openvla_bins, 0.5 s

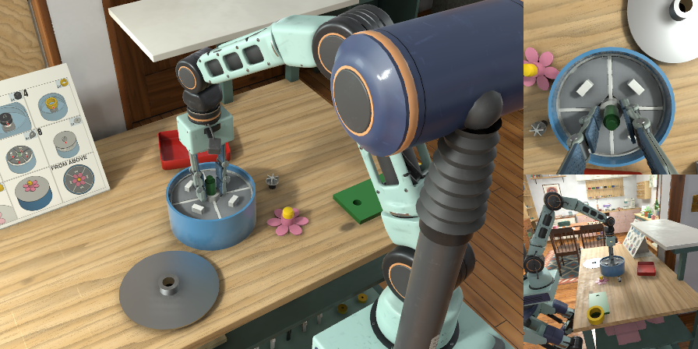R -107 27 1271, 2 77 64, -85 34 -40, 34. Camera 932, -1 -76 -64

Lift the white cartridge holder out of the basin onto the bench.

127 90 96 128 128 128 3
